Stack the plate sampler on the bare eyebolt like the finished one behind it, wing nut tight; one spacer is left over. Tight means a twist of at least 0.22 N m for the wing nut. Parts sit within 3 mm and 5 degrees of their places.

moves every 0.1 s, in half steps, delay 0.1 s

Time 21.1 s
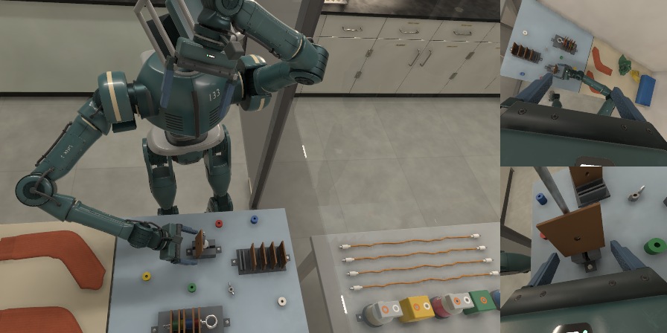C556 R481777349573568510506508401096e375708360 L481626368481583447408467481110e547628417

R457472497564560513500e470462512
R483486499565564515500e492468498
R496494498566566517500
R506500501564566518500
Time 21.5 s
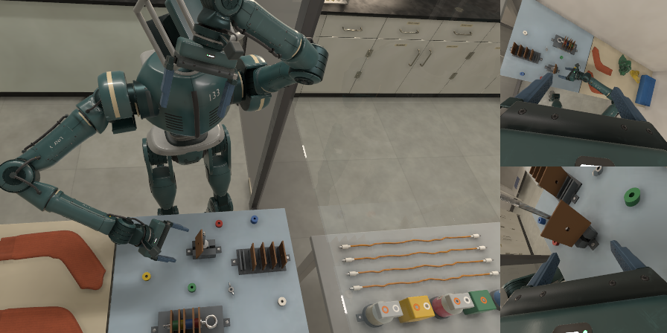C556 R470770348571570510463548420096e367700363 L481626368481583447408467481110e547628417

R507500500563568516500
R507498500563570516500
R506500501563570516500
R506500501561570517500
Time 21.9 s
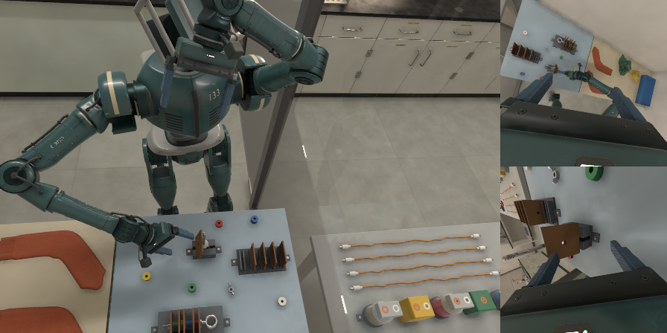C556 R472770348567574509430567477096e370697360 L481626368481583447408467481110e547628417

R506498501560572516500e517480486
R507496500560572516500
R510496501560572516500
R518492502558572515500
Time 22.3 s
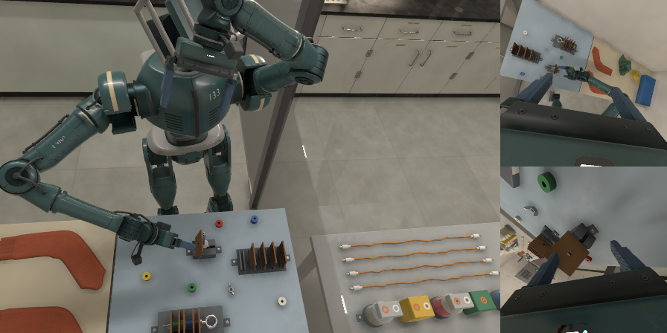C556 R473770348563577509428554544096e373693357 L481626368481583447408467481110e547628417

R533484503556574516500
R545476504553572516500e551470472
R550474503549566513500e555468474
R541478504538552511500e545476481
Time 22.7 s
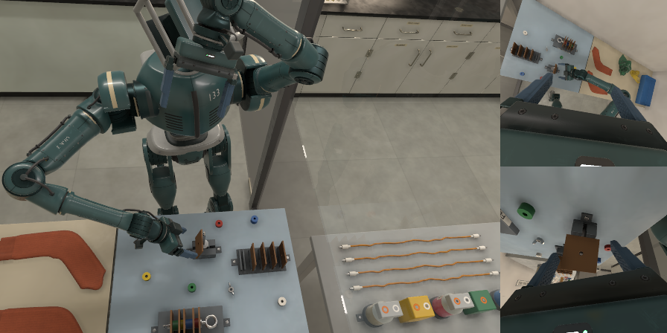C556 R479766348559580508461520590096e381688353 L481626368481583447408467481110e547628417

R525486502523532506500
R513492501509514503500
R504498499503506501500
hold
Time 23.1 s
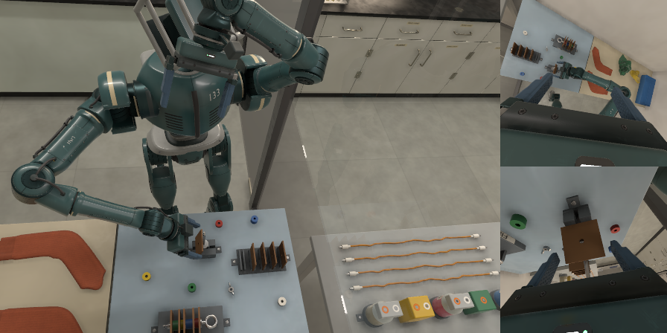C556 R486763349557581508485500599096e387685350 L481626368481583447408467481110e547628417

hold
hold
R503506501500498500494
R504514499
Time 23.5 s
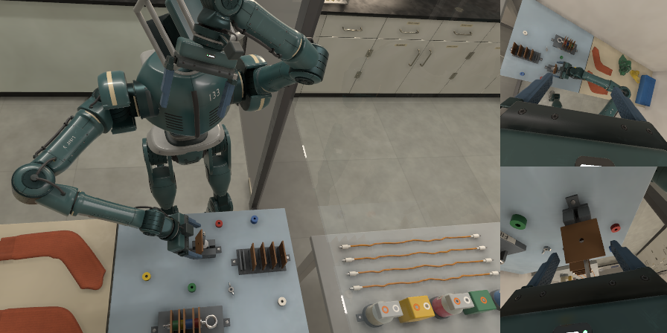C556 R486763349558581508486500599096e388685350 L481626368481583447408467481110e547628417

R507526500499500503500
R506536501498500504500
R504532499
R502522499498500501500
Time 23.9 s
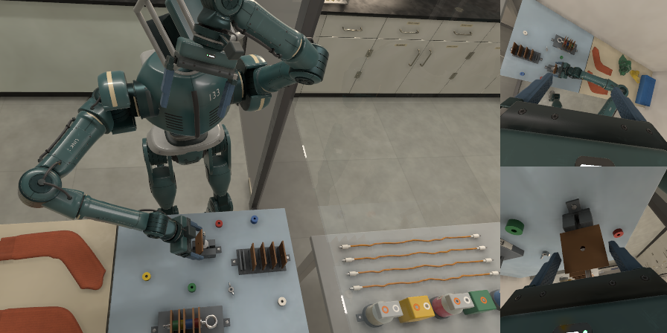C556 R487769349556582508486500599090e391687349 L481626368481583447408467481110e547628417

hold
R500502500
hold
R500500500500500500460
R500500500500500500460
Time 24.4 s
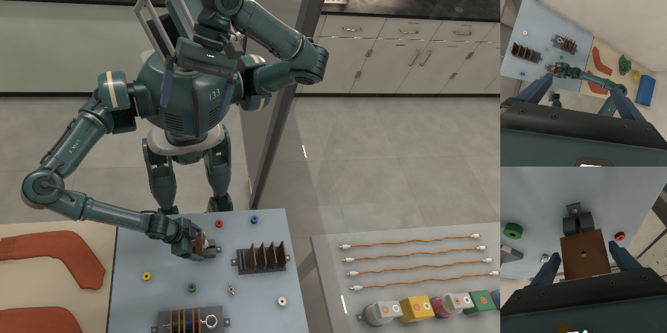C556 R487771349556583507486501599090e392688348 L481626368481583447408467481110e547628417

R500500500500500500460
R500500500500500500460
R500500500500500500490
R500500500500500500490
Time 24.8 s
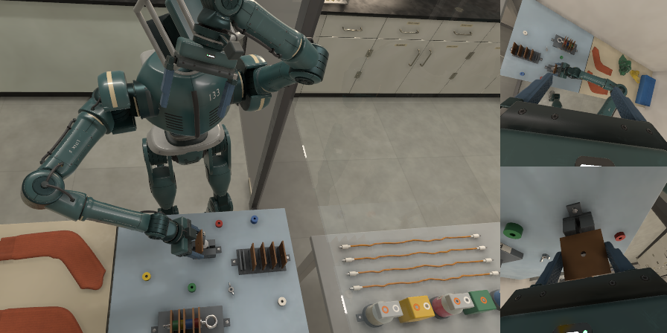C556 R487771349556583507486501599076e392688348 L481626368481583447408467481110e547628417

R500500500500500500490
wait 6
R500492500
R500478500498498501500
R496448498494492499500
R491418494487482499500
R483394489473462496500
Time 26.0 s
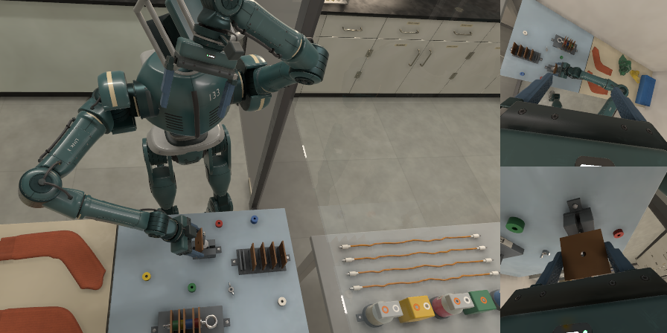C556 R487766349556583507483503599076e390685349 L481626368481583447408467481110e547628417

R479384485461442495500e453452523
R473400484451430494500e454464525
R472426482448424493500e458482523
R471460481445422493500
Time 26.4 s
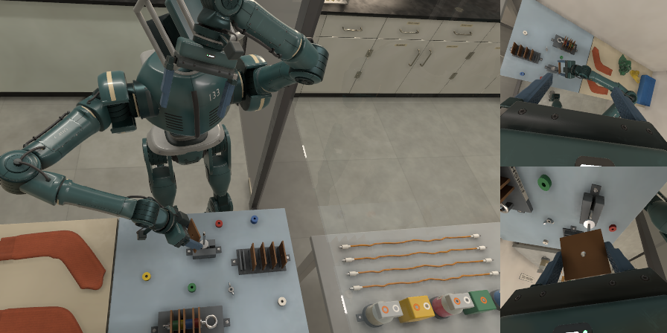C556 R483743346556583506449528581076e381676354 L481626368481583447408467481110e547628417

R470482479443422494500
R473496484443422494500
R479498485445422496500
R483500489445422496500
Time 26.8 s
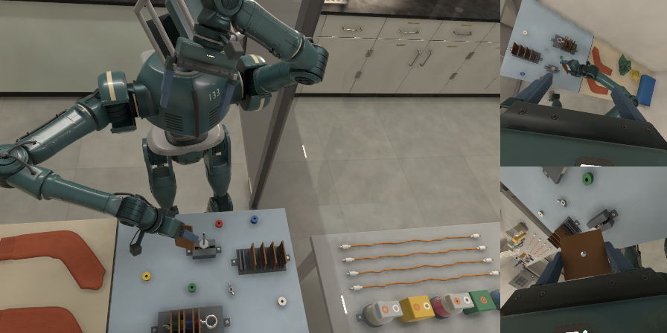C556 R476737342556583504419554525076e374678357 L481626368481583447408467481110e547628417

R490498492445424496500
R496498498445422496500e495502503
R501498502445422496500
R506496506443422497500
